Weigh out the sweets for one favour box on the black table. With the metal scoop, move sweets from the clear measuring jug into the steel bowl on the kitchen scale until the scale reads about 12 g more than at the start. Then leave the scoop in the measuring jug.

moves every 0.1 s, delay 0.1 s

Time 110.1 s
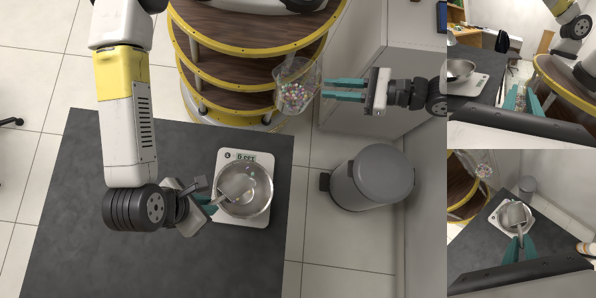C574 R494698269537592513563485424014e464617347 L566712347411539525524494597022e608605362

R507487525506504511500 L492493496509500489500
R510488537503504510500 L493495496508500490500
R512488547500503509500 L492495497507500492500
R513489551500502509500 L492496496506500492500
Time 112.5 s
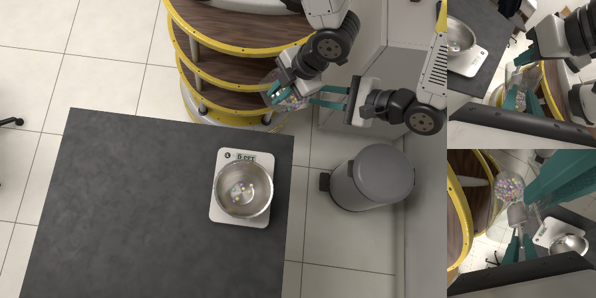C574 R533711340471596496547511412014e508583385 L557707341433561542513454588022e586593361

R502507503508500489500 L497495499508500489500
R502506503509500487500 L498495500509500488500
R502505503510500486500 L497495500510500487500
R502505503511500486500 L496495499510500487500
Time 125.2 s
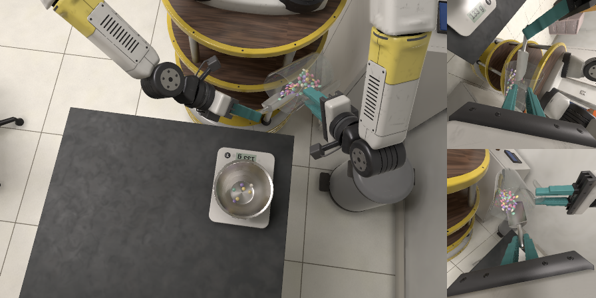C574 R522714328578562497549435442015e417616376 L553703338473564572473423558022e562597351

R497504501516500507500e527489483 L500499500502500499500
R497505501516500507500
R497504501516500506500 L500499501501500498500
R498504501516500506500 L500498501502500498500
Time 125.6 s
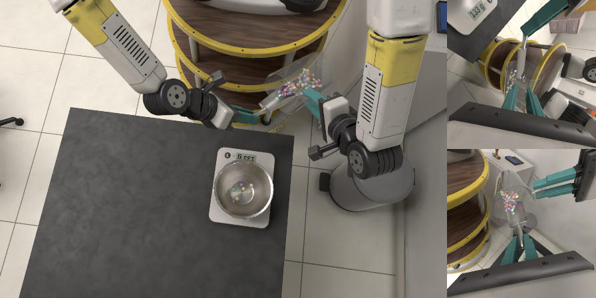C574 R520716328572569513554457428015e428610369 L553703338474563573472423557022e561598350

R498504501516499507500
R498505501516498507500 L500499501502500499500
R498505501516498506500 L499499501
R498504501514499505500 L499499501501500499500
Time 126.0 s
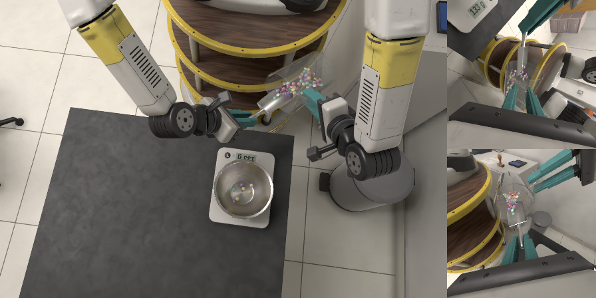C574 R519718328564570531558481421015e439611361 L553703338476562574470422555022e560598349

R498502502511499504500 L500499501501500498500
R499501501506499503500 L500499501
R500500501503500501500
hold
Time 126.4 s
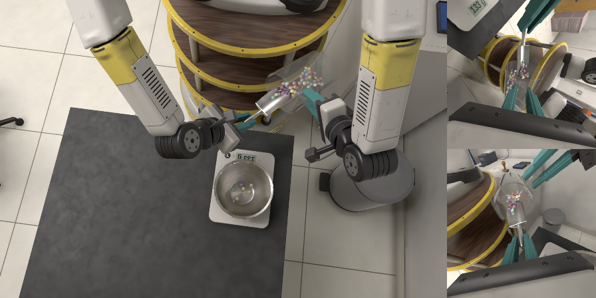C574 R518719328559568544560499420015e445615356 L553703338477562575469422555022e559599349

hold
hold
hold
R499499500
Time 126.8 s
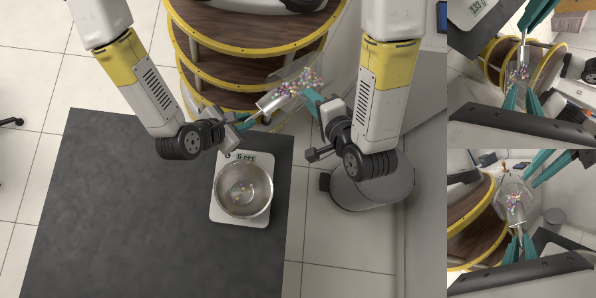C574 R518719328559568544560500420014e445615355 L553703338477562575469422555022e559599349

R497499498
R491499494
R485498488
R482498481499500500500 L501499502500500501500
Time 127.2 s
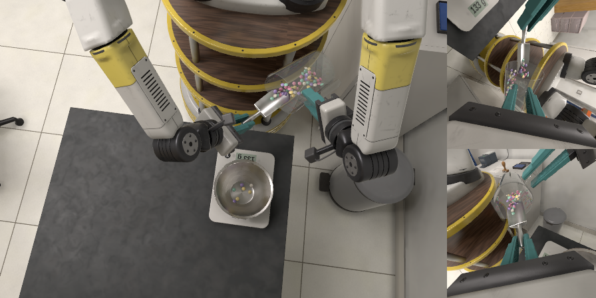C574 R517719326559568544560499420014e444615355 L553703338477562575469422555022e559599349

R481499476498500500500 L502499502499500502500
R484500472498500501500 L502499503499500503500
R487500469497500501500 L502499503498500503500
R489501468497500501500 L503499503498500503500
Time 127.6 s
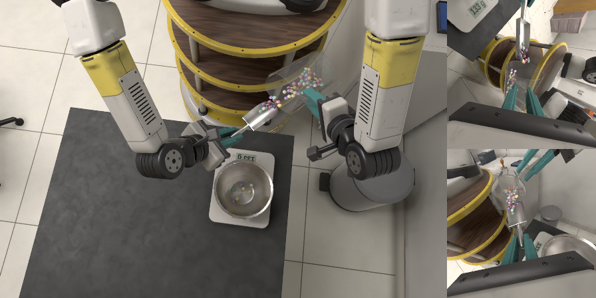C574 R509719316559569543560498420014e444619353 L553703338475563574471422556022e560598350

R489502467497500501500 L504499503498500504500
R489502467497500501500 L504499503498500504500
R489501468496500501500e504523488 L503499504498500503500
R489501468496501501500 L503499504498500503500
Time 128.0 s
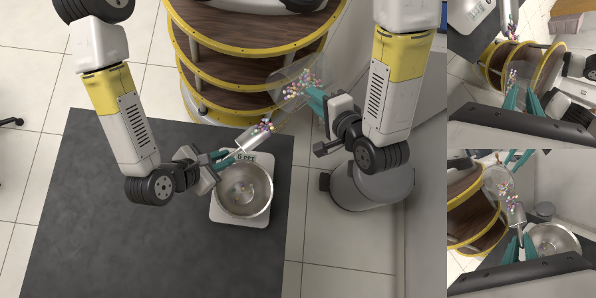C574 R504720301558571540560496420014e447627348 L555703339472564571475423559022e563596352

R488502468497501501500 L503500503498500504500
R489502468497500501500 L503500503498500504500
R489502468496500501500 L503499504498500503500
R489501468496500500500 L503499504498500503500
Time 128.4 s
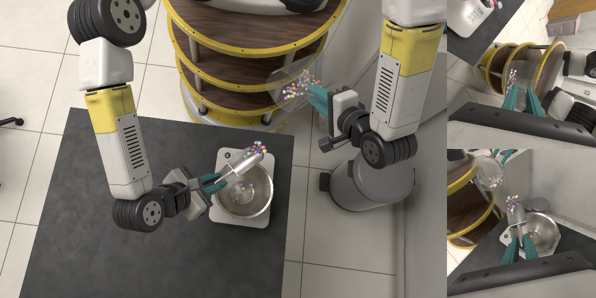C574 R499721286557574536560493420014e450637343 L556703340468565569479424562022e566595353

R489501469496501500500 L503499503497500504500
R491501474495501499500 L503499503497500505500
R493500481493500498500 L503500504496500506500
R496499489490500496500 L504501504495500508500
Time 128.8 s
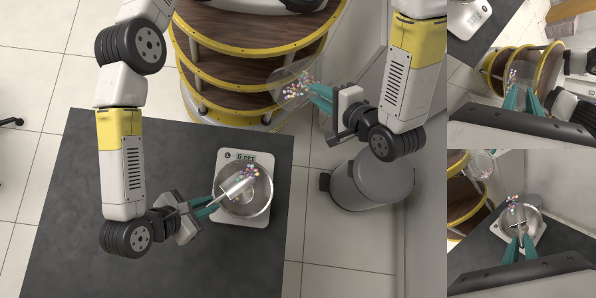C574 R494722272557576531560487421015e457651338 L557703341464567565484426566022e568593355

R499499496487500494500 L505500504494500509500
R500497500486500492500 L504500504493500509500
R500497502486500492500 L503501504493500510500
R500498502486500492500 L504502504493500510500
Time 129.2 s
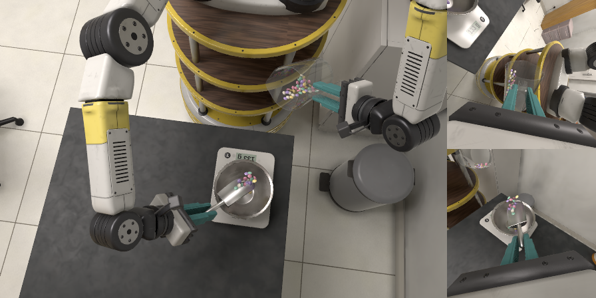C574 R494722268564575518558469425015e449645341 L559704342456568559493432573022e574591359

R500497501486499492500 L504502504493500510500
R500497501487499493500 L503501503493500510500
R500497501487499493500 L503501503493500510500
R500498501486499492500 L503502504493500510500
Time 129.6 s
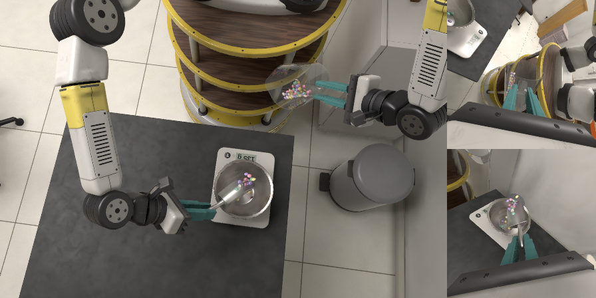C574 R494721268572570504554448434015e437640348 L561705343445567551502441581022e580591361

R500498501486499492500 L503502503493500510500
R501498501487498492500 L503502503493500510500
R501498501487498492500 L503502503493500510500
R500497501486498492500 L503502503493501510500
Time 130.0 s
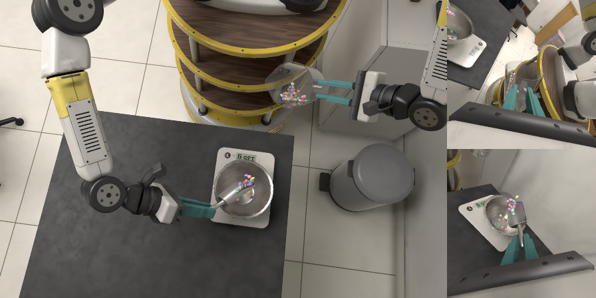C574 R494720268579560492548429448015e427642353 L562707344435563543511452587022e586592362

R500497501486498492500 L502502502493500510500
R500498501487498492500e481526510 L502502502493500510500
R500497501487498492500 L502502503493500510500
R500497501488499493500 L501502503494500509500
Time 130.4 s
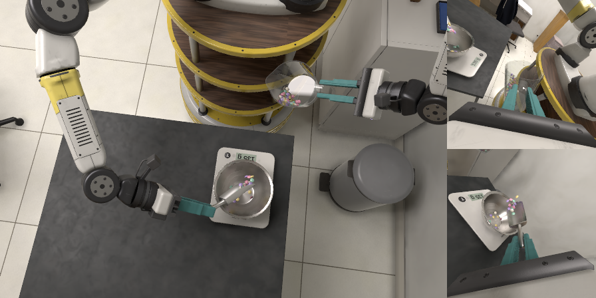C574 R494720268586548483540415466015e418650358 L563708345426557536517464592022e592594363

R501498502491499495500 L501501502495500507500
R500499501494499497500 L501500501497500504500
L500500501499500502500
R500499501499500499500
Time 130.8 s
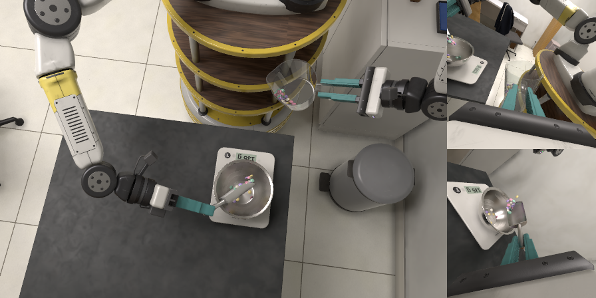C574 R494719268590538479534408479015e413657361 L563709346421552532520473594022e597596363

hold
hold
hold
hold
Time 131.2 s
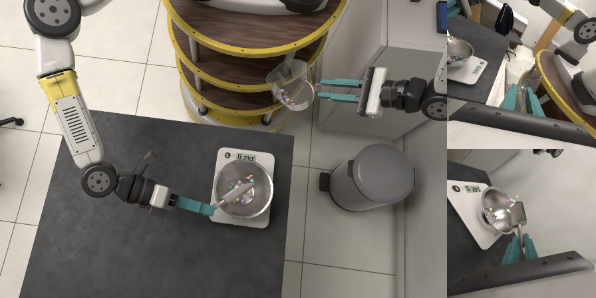C574 R494719268590537478533408480014e413658362 L563709346421552532521473594022e597597362

hold
hold
hold
R500499501501500500500
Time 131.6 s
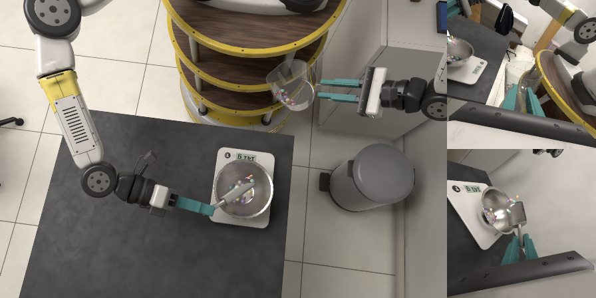C574 R494719268590537478533408480014e413658362 L563709346421552532521473594022e597597362

R500499501502500501500
R500499501505501503500 L500498501501500499500
R500499502509502505500 L500498501503500497500
R500499502513502508500 L500497500504500496500
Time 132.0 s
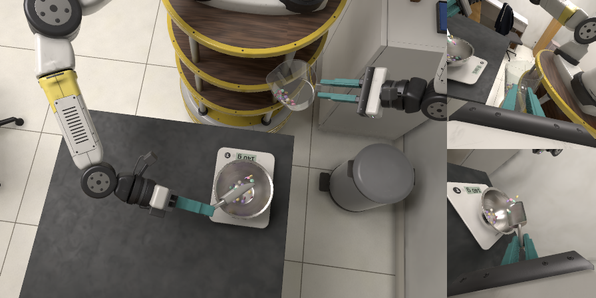C574 R494719268589540479535409476014e414655361 L563709346421552532520473594022e597596362

R499499501515502509500 L499497500504500495500
R500498501516502509500 L499497501504500495500
R500499501516502509500 L499497501504500495500
R500498501516502509500 L499497500504500495500
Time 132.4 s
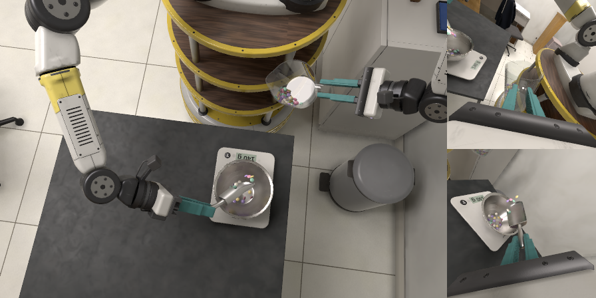C574 R494719268583554487544422456014e422644356 L563708345425556536518466592022e593594363

R500498502516502510500 L499498500504500495500
R500499502515501510500 L499498500504500495500
R500499502515501509500 L499497500504500495500
R500499503516501509500 L498497500504500495500
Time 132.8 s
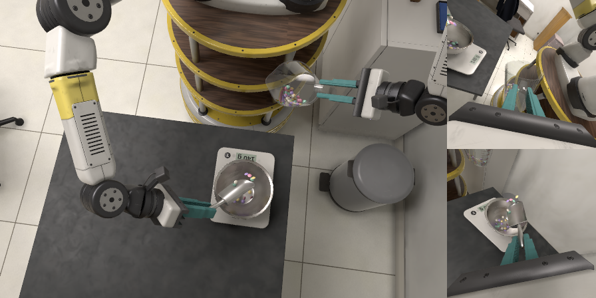C574 R494719268574568499553442438014e434638350 L563707345430560539515459590022e590593363

R501497507516501509500 L498497500505500495500
R506494519514502510500 L498497500505500494500
R509492532513502510500 L497497499505500494500
R512489543512501510500 L496496498505500493500
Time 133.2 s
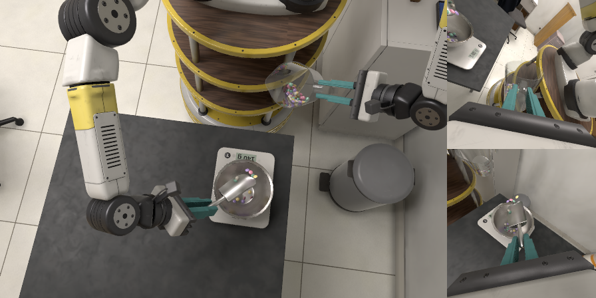C574 R495718272563576515558466426014e445635345 L562707344436563544511451587022e586592362

R514488549512500510500 L496497498506500493500
R515486552512500510500e511465513 L495497498506500493500
R515486552512501510500e512468513 L496497498506500493500
R515486552512501510500e515470513 L495497498506500492500
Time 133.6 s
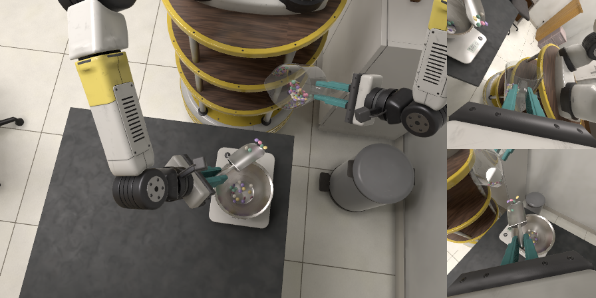C574 R500713292551581528560489421014e449618351 L560706343443566549505443582022e581591361

R515486551512501511500e517473512 L495497498506500493500
R517487549510501510500 L496497498505500494500
R520489546508500509500 L497498499503499496500
R524493539503500509500 L499499501500500501500
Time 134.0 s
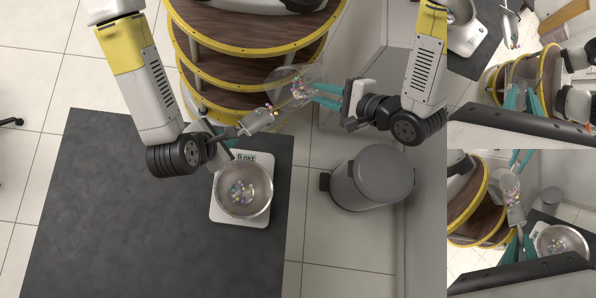C574 R507707314538583540558512419014e456604359 L558705342450567555499436577022e576591359

R527496531498500509500 L501500502496500505500
R527495524494500510500 L503501503494500509500
R524493520492500511500 L504502505492500512500
R521491517491500512500 L506503505490500513500
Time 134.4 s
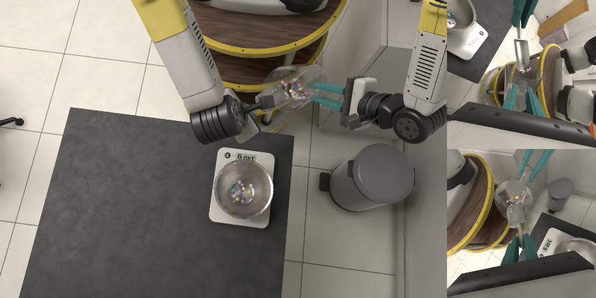C574 R518705328526589538555519419014e466593366 L559705342446567551502440580022e579591360

R519490515491500513500 L506503506490500514500
R519491515490500513500 L506503505490500515500
R518493515490500513500 L505504505489500515500
R517496514490500512500 L505504505490500514500
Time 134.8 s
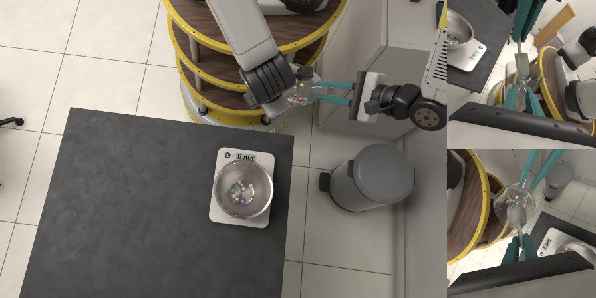C574 R527701335508596525552517416014e479584376 L561707344432561541513455588022e588593362

R516500513491500511500 L504503505491500512500
R514508512495500507500 L502502504493500509500
R512515511 L501500502496500506500
R509519509501500498500 L499499501
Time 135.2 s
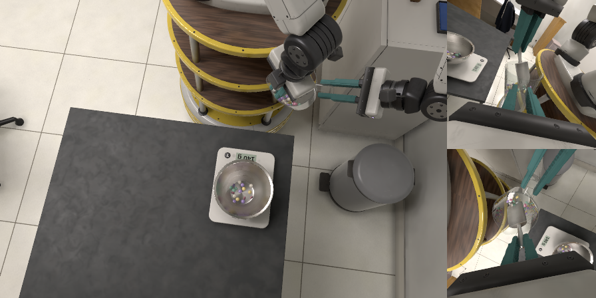C574 R534702341493599513549515414014e490581381 L563709346422553532520472594022e596596362

R508519508502500497500 L499499501500501501500
R506517507502500497500
R505513505502500497500e499509487
R503510504e498508489
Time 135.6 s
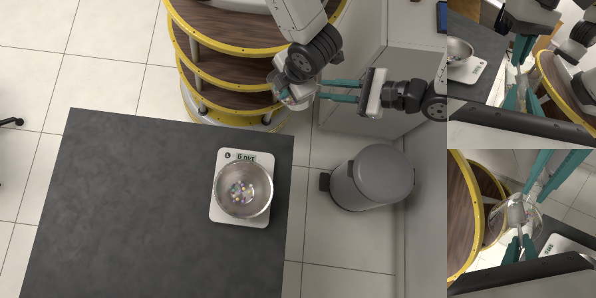C574 R538711344495599515550515415014e493584377 L563709345421552533521473594022e597597362

R502507503501500498500
R501504503 L500499502500499501500
R500502502500500500513
R500500501500500500500 L499499501
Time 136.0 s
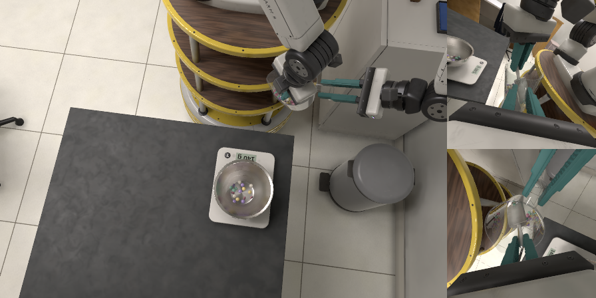C574 R540714345498599517550516415014e492586374 L563709346421552532521473594022e597597362

hold
hold
hold
hold
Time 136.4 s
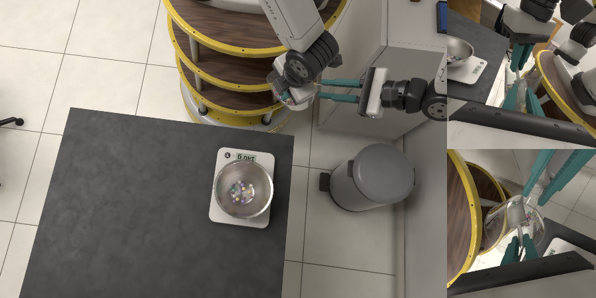C574 R540714345498599517550516415025e492586374 L563709346420552532520473594022e597597362

hold
R499500501
hold
hold
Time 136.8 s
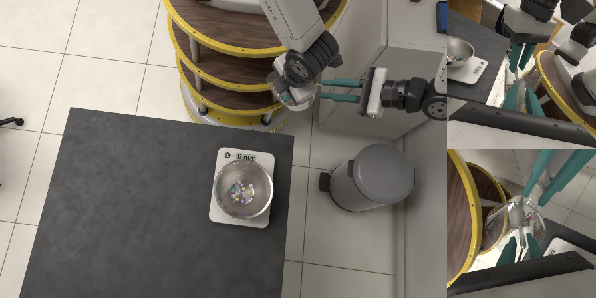C574 R540714345498599517550516415027e492586374 L563709346420552531520473594022e597597362

hold
L499498501500501501500
hold
R498500501
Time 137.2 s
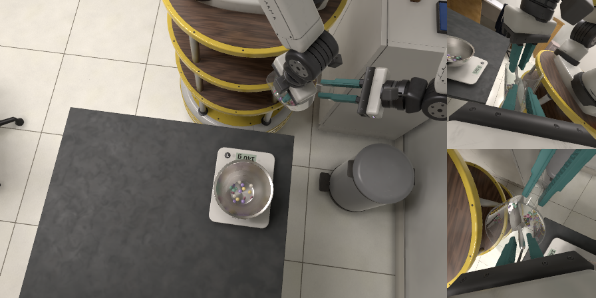C574 R540714345498599517550516415027e492586374 L563709346421552532520474594022e597597362

hold
hold
hold
hold
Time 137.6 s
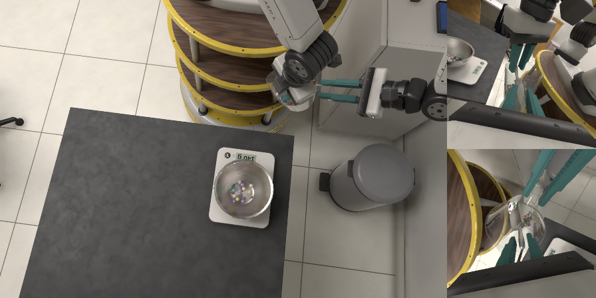C574 R540714345498599517550516415027e492586374 L563709345421552532521474594022e597597362

hold
hold
hold
hold
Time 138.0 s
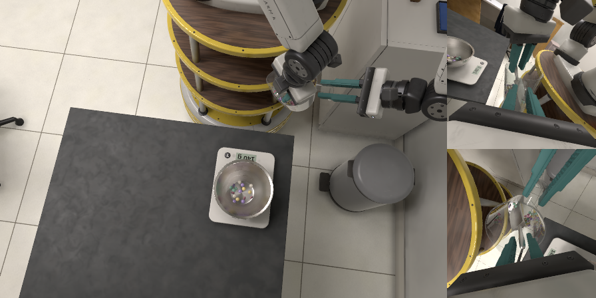C574 R540714345498599517550516415027e492586374 L563709345421552532521474594022e597597362

hold
hold
hold
hold
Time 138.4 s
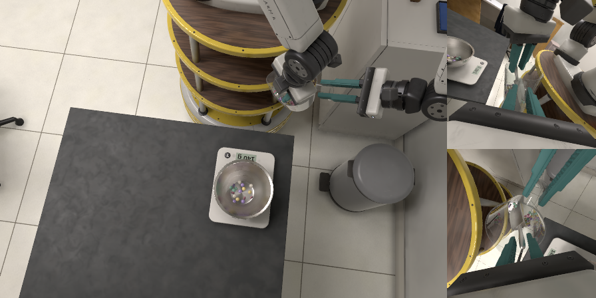C574 R540715345498599517550516415027e492586374 L563709345421552532521474594022e597597362

hold
hold
hold
hold
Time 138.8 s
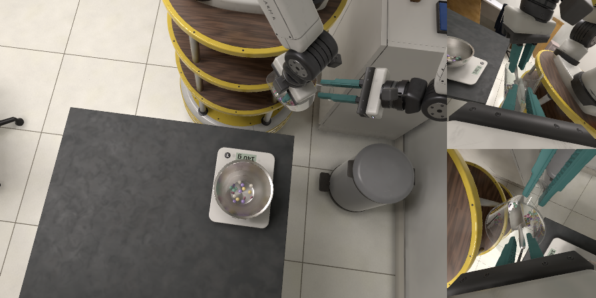C574 R540715345498599517550516415027e492586374 L563709345421552532521474594022e597597362

hold
hold
hold
R499498501
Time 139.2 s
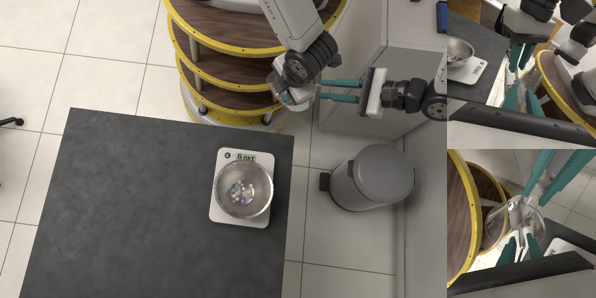C574 R540715345498599517550516415027e492586374 L563709345421552532521474594022e597597362

R499496500
R499489499
R499481497
R500474497
